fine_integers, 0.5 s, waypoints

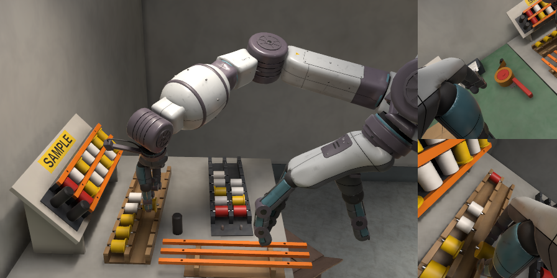R 854 -43 84, 0 20 -98, 3 -98 -20, 13, tips 21 34 153, 23 82 155, 9 54 84. L 520 399 334, 0 0 -100, -100 0 0, 119, tips 22 14 152, 30 -130 154, 6 -130 154. Base. Camera 654 929 726, 4 -91 -42, -100 -4 0
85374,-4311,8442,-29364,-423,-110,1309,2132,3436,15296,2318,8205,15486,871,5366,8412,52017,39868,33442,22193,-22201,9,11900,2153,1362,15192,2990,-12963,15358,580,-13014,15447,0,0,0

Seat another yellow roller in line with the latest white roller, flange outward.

76968,-13523,9069,-28619,-699,-11,0,2221,4073,15181,2376,7607,15323,873,5465,7939,52018,39796,33463,22202,-22206,-9,11900,2153,1361,15192,2991,-12959,15360,582,-13011,15448,9,-15,1
